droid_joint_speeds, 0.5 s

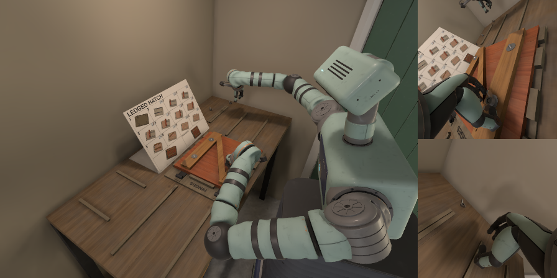R joints 60 85 -47 72 97 -121 147, 507 -626 105, 0 0 -100, -26 -97 -1, 17, tips 14 18 90, 14 60 92, 5 37 63. L joints 72 24 -61 116 69 -99 79, 417 -87 53, 0 0 -100, -69 73 0, 20, tips 14 -17 90, 14 -61 91, 5 -36 63. Torso joints 164. Base. Camera 319 568 713, 23 -76 -60, -95 -30 1

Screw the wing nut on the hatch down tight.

[0.00, 0.00, 0.00, 0.00, 0.00, 0.00, 0.00, 0.79, 0.000, 0.000, 0.000, 0.000, 0.000, 0.000, 0.000, 0.000, 0.000, -0.01, 0.00, -0.01, -0.01, -0.02, 0.02, -0.02, 0.85, 0.000, -0.010, 0.000, 0.002, 0.008, 0.001, 0.000, 0.000, -0.003, 0.000, 0.000, 0.000, 0.000]
